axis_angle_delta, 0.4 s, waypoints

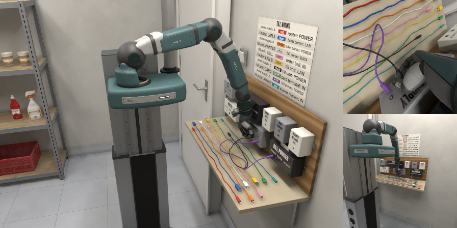R 30 553 954, 57 31 -76, -80 -3 -60, 0, tips 21 37 105, 19 57 108, 6 45 63. Base. Camera 1160 -67 1664, -89 17 -41, 21 98 -3

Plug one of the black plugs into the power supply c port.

position: 0.0 0.8 0.2; rotation: 0.55 0.80 -0.25 0.5; thumb: 0.0 2.0 -1.2; index: 0.4 -1.9 -1.3; middle: 0.0 0.0 0.0
base: 0.0 0.0 0.0
